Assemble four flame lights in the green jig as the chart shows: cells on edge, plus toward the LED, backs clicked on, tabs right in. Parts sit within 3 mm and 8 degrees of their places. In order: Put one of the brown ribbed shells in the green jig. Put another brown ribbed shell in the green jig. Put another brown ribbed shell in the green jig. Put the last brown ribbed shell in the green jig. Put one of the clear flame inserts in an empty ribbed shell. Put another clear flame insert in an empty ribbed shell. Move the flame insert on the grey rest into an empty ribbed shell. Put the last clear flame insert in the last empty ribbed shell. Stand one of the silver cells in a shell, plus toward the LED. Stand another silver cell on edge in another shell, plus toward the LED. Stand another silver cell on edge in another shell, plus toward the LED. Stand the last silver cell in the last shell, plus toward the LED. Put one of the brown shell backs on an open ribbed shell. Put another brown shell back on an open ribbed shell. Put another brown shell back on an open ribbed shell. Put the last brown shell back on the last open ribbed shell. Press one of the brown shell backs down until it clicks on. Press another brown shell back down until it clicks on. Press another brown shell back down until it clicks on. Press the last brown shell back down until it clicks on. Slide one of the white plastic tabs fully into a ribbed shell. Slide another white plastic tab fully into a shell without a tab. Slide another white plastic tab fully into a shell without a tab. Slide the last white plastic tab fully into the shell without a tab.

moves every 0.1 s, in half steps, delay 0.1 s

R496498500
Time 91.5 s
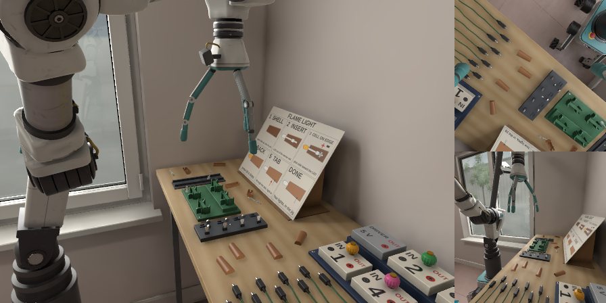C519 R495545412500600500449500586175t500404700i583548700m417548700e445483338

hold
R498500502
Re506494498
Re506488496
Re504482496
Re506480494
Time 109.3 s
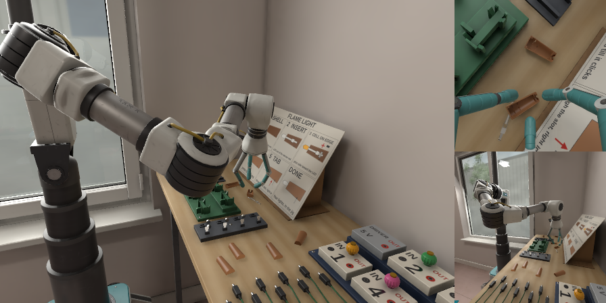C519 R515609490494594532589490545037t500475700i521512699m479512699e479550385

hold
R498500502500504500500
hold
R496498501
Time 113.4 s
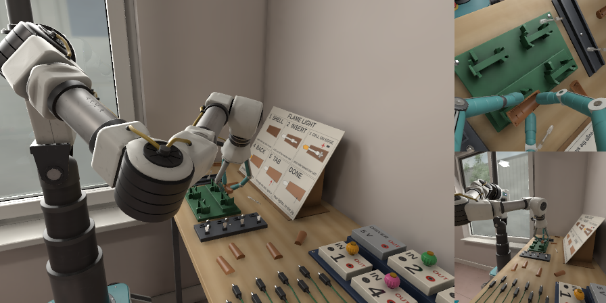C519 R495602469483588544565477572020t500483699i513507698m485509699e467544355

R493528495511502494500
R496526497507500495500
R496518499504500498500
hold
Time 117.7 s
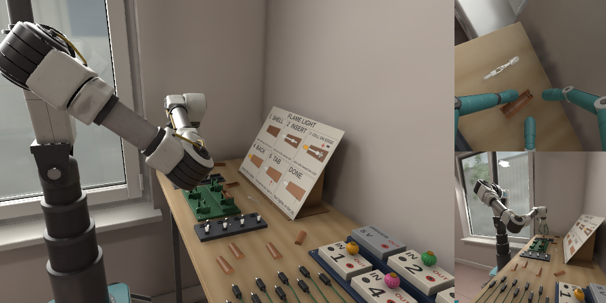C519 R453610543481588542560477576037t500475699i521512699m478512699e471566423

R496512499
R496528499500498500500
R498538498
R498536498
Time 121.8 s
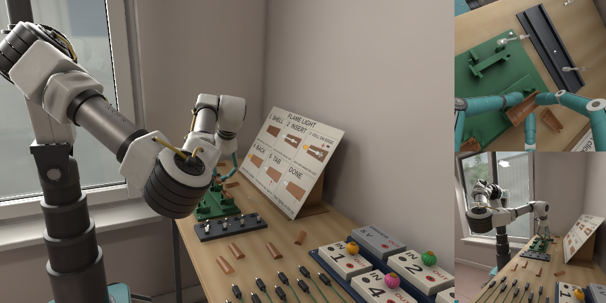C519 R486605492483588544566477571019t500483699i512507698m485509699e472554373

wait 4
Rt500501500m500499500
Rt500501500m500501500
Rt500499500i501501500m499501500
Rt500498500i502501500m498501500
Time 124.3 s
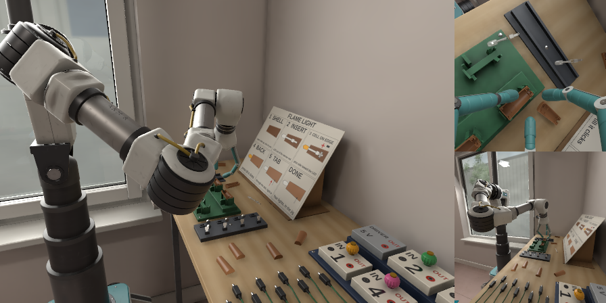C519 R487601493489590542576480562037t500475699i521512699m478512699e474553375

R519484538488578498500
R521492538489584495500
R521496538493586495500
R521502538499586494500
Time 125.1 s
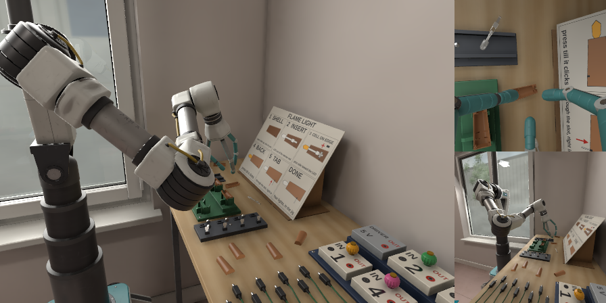C519 R498601505529591528594479474037t500475699i521513699m478512699e472564397

R511550521509544491500
R506538513507528493500
hold
R498508502
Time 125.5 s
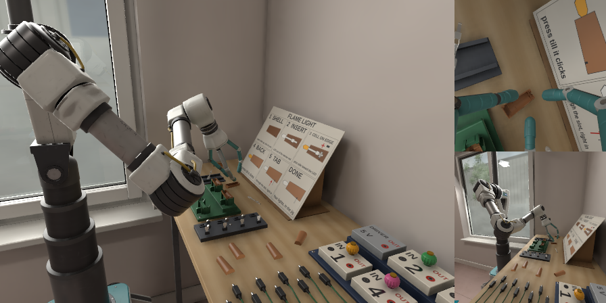C519 R501609508540589524583477450037t500475699i521512699m478512699e466572404

R498500500
hold
hold
R498512500
R498528500
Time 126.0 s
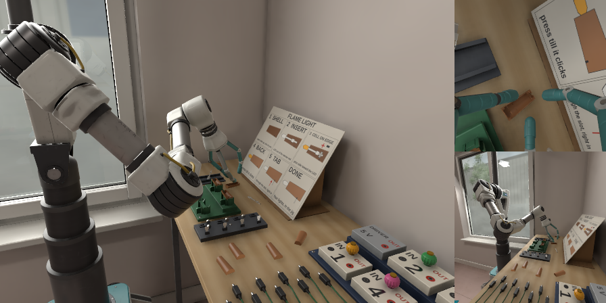C519 R501610508540588525583477449037t500475699i521512699m478512699e465572403

R498538500
R498536500e495504491
R498522500
hold
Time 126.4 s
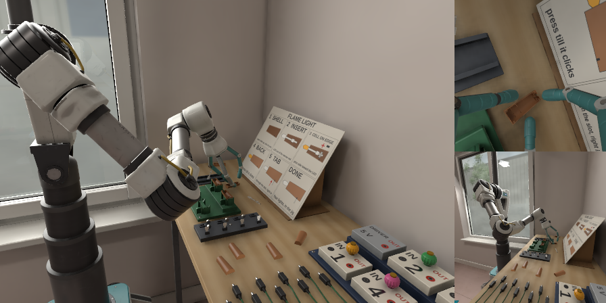C519 R501615508540588524583477449037t500475699i521512699m478512699e464574403

hold
hold
Rt500504500i496497500m504498500
hold
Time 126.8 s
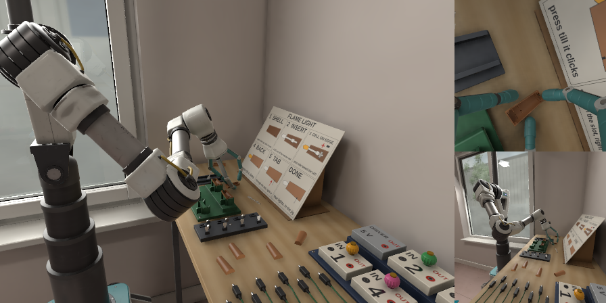C519 R501617508540588525583477449036t500476699i521512699m479512699e464574402

Rt500504500i496497500m504498500
Rt500504500i496498500m504498500
Rt500502500i497499499m503498499
Rt500502500i496498499m503498499
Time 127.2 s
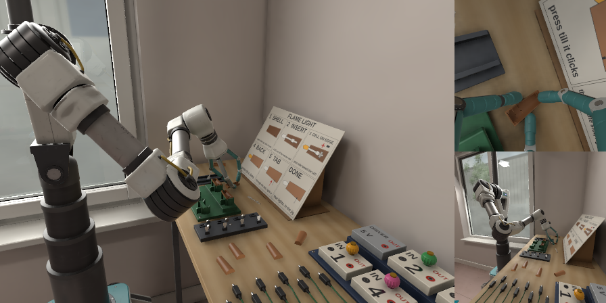C519 R501617508540588525583477449024t500481699i515509699m484509699e464574402

Rt500501500i499499500m501499500
Rt500502500i498499500m502498500
R496486501t500502499
R494464499498496500500t500503499i498499499m503498499
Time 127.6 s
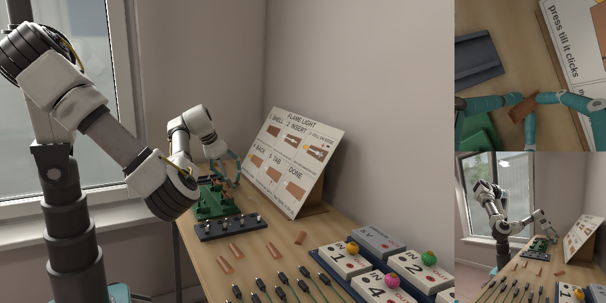C519 R501617508540588525583477449021t500482699i513507699m485509699e464574402

R487436494496486502500
R478412485493472505500m503497499
R466408474491456507500e542452468
R453422466489442507500e540446452
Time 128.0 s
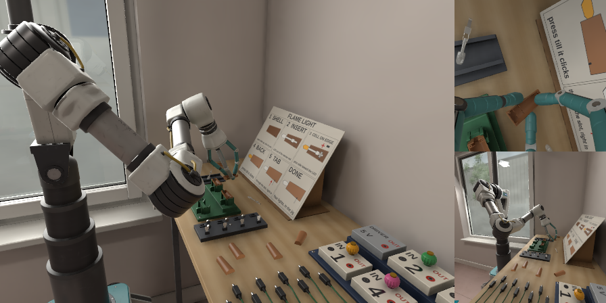C519 R499606506536590526588477458019t500483699i511507698m486509699e467571401

R446448459489432509500
R442472455491424509500
R439488453495422507500
R440496455499420506500
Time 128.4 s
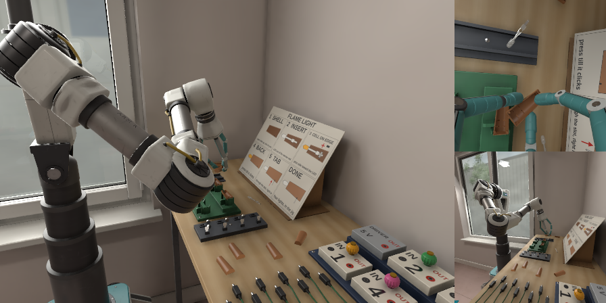C519 R489598499520593533598480498019t500483699i511507698m486509699e472563392

R438500456503420506500
R440504455507420505500
R442514457510424503500
R444526459512428502500
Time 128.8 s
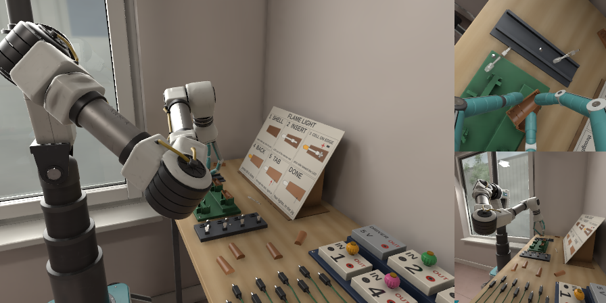C519 R477598492500592539588482544019t500483699i511507698m486509699e472557377

R451534466514438500500
R462536473512452500500
R476528483508470499500
R487516492504484499500
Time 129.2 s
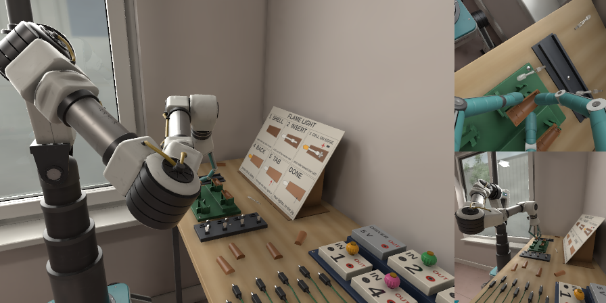C519 R468604486485589544568477570019t500483699i511507698m486509699e468554366

hold
hold
hold
R498508502496506502500
R498520502493510507500
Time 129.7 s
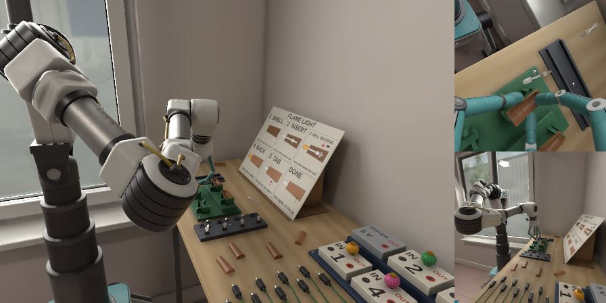C519 R467605485483588544565476572019t500483699i511507698m486509699e467554364

R498528502491508507500m502496499
R498528502495506505500
R498518500
R498508500
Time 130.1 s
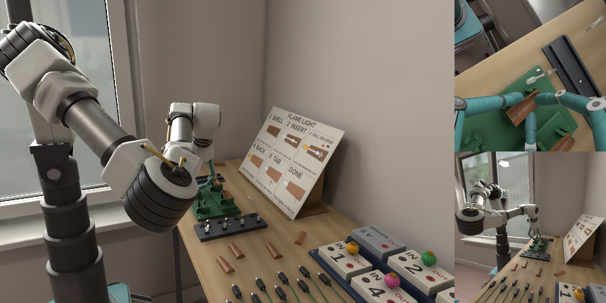C519 R468610485482589541569482570019t500483699i511507698m486509699e467556366

hold
hold
hold
Rt500501500m501497499
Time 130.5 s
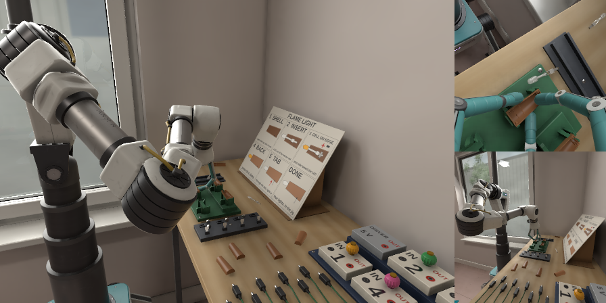C519 R468611485482589541569482570019t500483699i511507698m486509699e466556366

Rm500499500
Rt500499500m499500500
Rt500499500i501501500m499501500
Rt500498500i502501500m498501500
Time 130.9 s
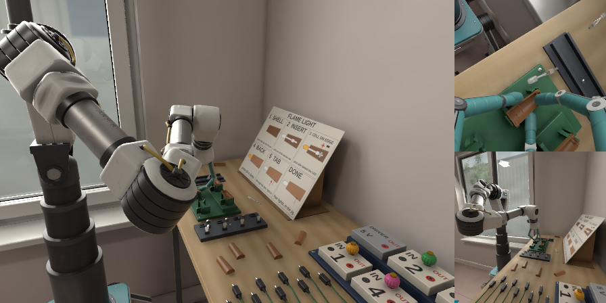C519 R468611485482589541569482570020t500482699i511507698m485509699e466556366

Rt500497500i503502500m498501500
Rt500498500i504502500m498501500
Ri504502501m498501500
R498494500i504502501
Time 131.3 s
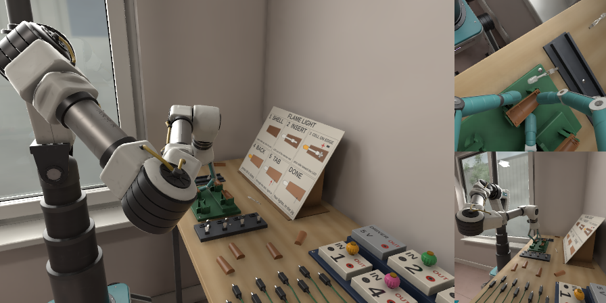C519 R468611485482589541569482570026t500479699i515509698m483510699e466556366

R498478500t500499500
R498464502m499500500
R496466502
hold
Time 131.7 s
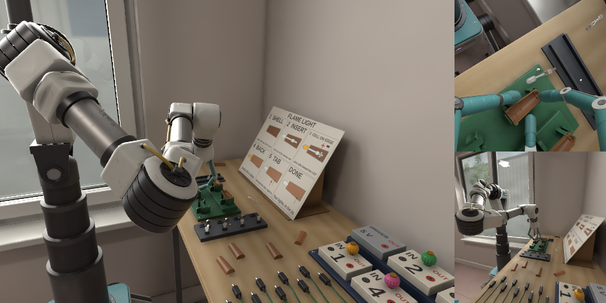C519 R468608485482589541569482570030t500478699i518510699m482511699e467555366

hold
hold
hold
R501490522497490494500t500497500i503502500m497501500
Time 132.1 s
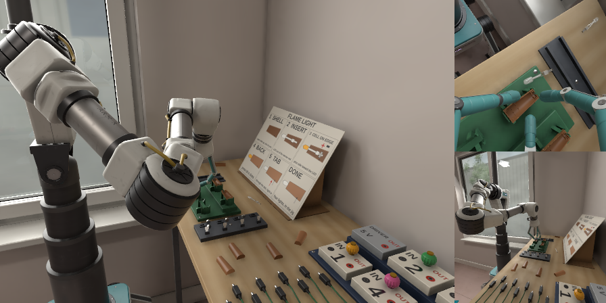C519 R468606485482589541569482570031t500478699i518510699m481511699e468555366

R506484548494480489500
R513478581493466481500m498501500e554494602
R518478607491454475500
R518480623490446471500
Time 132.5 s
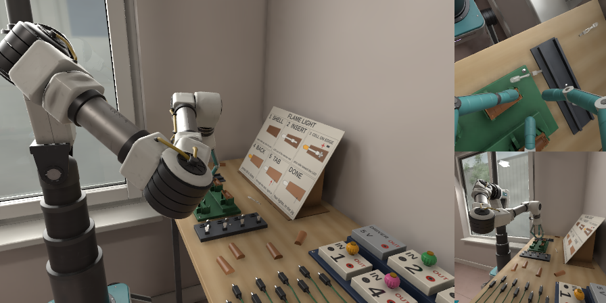C519 R469604494483592536558479579037t500475699i521512699m478512699e472555375

R519486631488442471500
R519492631486440472500
R519494631486440474500
R519496631487440476500
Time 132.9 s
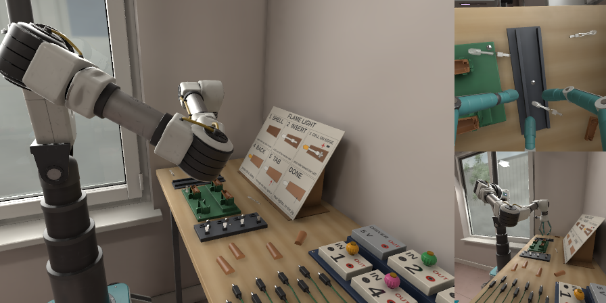C519 R474602515488596524523479595037t500475699i521512699m478512699e482551404

R521496632485440478500
R521502632485438480500
R521508628486438482500
R518522623486440484500
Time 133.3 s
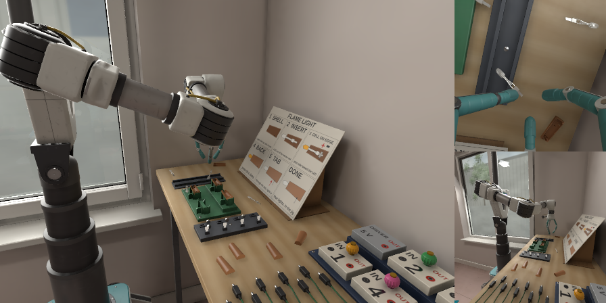C519 R478603537493599512484487598037t500475699i521512699m478512699e483542434

R519534613486446486500
R514540591487456490500
R511536567491468491500
R505524538495482495500
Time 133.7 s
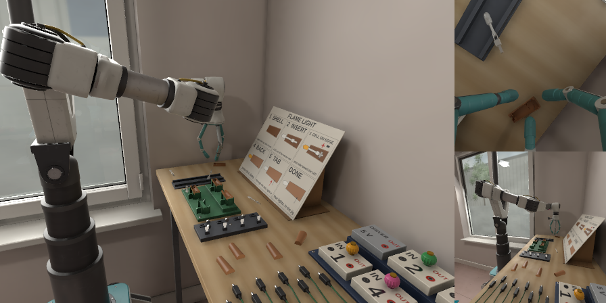C519 R481609555498600501454498589037t500475699i521512699m478512699e474534461

hold
R501500504
R500498500
hold
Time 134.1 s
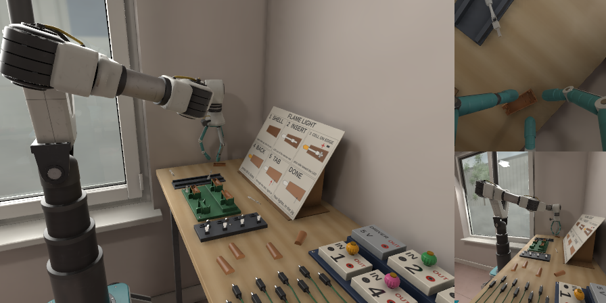C519 R482611559500600500449500586037t500475699i521512699m478512699e469533467

R498500498
R500512498
R500526500
R500536500
R498534500
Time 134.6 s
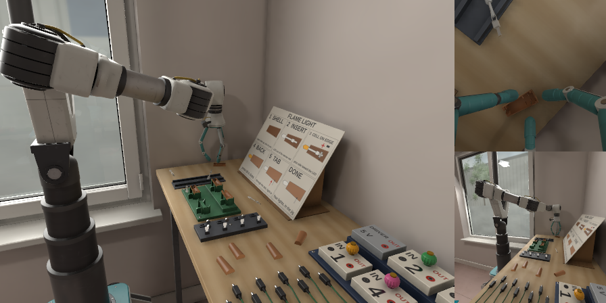C519 R482613559500600500449500586037t500475699i521512699m478512699e468534468

R500524500
hold
hold
hold
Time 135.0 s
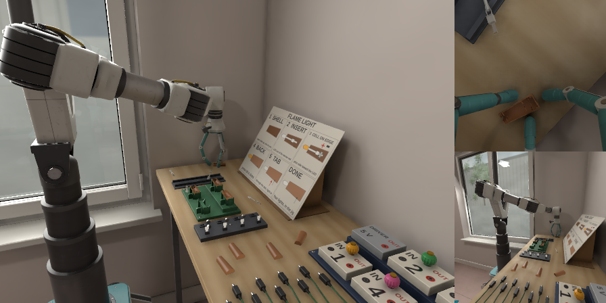C519 R483618559500600500450500586037t500475699i521512699m478512699e467536468

hold
hold
R498498498
hold
R498498496
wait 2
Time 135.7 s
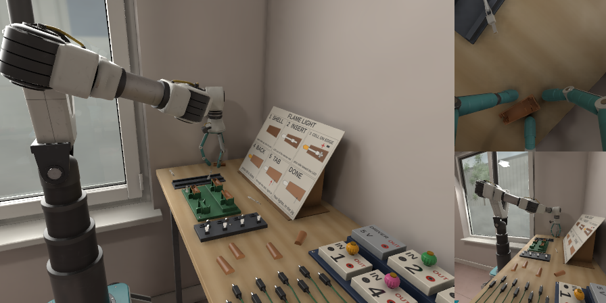C519 R483618558500600500449500586037t500475699i521512699m478512699e467536468

hold
Rt500502500i499499500m502499500
Rt500504500i497498500m504498500
Rt500504500m504498500
Rt500504500i497498500m504498500
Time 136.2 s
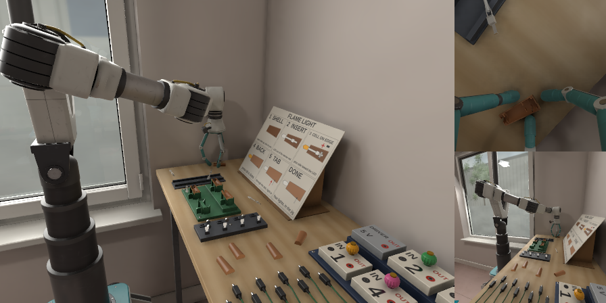C519 R483618558500600500450500586031t500478699i519511699m481511699e467536468

Rt500504500i497498500m503498500
Rt500501500i498499500
Rt500502499i497499499m504498499
Rt500502499
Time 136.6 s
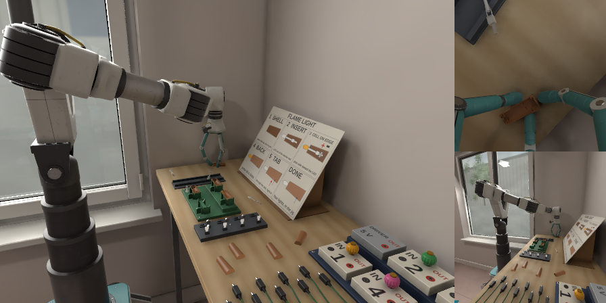C519 R483618558500600500450500586024t500481699i516509699m484509699e467536468

R498494500i498499500
R497476494500498500500t500502500
R496456486500494500500m502497499e524478483
R497436464500482500500
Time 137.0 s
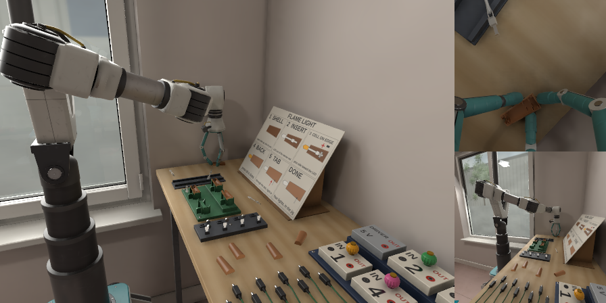C519 R482616558500600500449500586022t500482699i514508699m486509699e468536467

R496426440500468500500
R495426416500456500500
R495432402500446500500
R494450392500440500500
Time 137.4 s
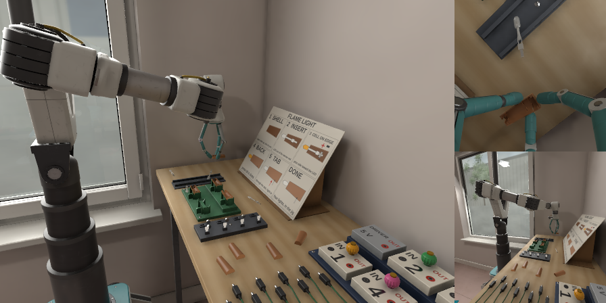C519 R482604548500600501433500574022t500482699i514508699m486509699e477532457

R493468386498438500500
R493484384498436500500
R493492382498436500500
R491496382498436502500e530488389
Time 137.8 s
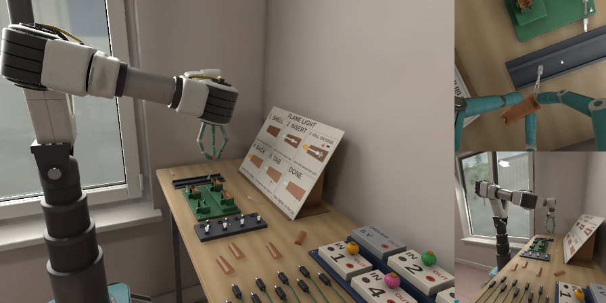C519 R482599528501600501410500544022t500482699i514508699m486509699e486530438

R491498382498436502500
R491500384498436500500
R493500384498436500500
R493498384498436500500m501497500
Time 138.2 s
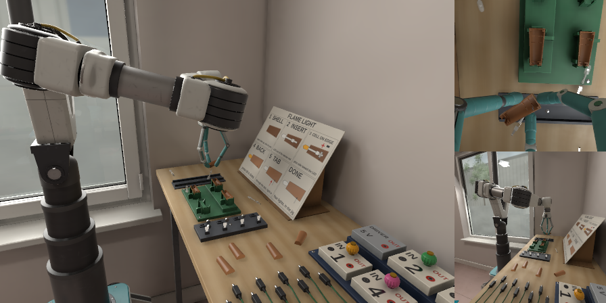C519 R480599507500600501400500507022t500482699i514508699m486509699e491528418

R493498384498436500500
R493500384498436500500
R493502386498436500500
R493508386498436500500
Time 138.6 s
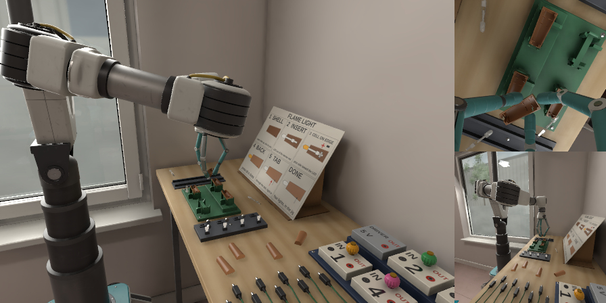C519 R480599486500600501405501469022t500482699i514508699m485508700e491526397

R492516388498436500500
R492524392498440500500
R493528400498444500500
R494528420498454500500
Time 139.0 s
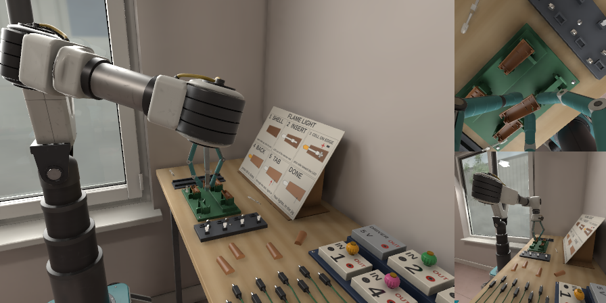C519 R479602467500600500423501436022t500482699i514508699m485508700e487524378

R494524440498466500500
R496514468500480500500
R496506486
hold
